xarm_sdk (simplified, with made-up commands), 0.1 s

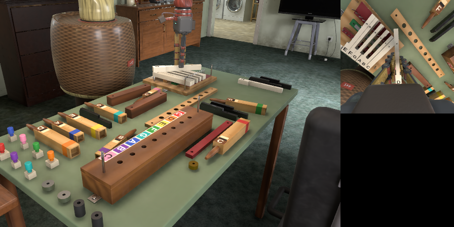R 493 -126 135, 0 -1 -100, 57 -82 1, 12. Base. Camera 853 -1209 468, -31 84 -44, 93 36 3
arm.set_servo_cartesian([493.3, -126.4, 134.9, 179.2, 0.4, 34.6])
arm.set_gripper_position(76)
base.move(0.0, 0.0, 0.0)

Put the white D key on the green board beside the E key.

arm.set_servo_cartesian([492.6, -57.6, 132.4, 179.9, 0.1, 16.6])
arm.set_gripper_position(45)
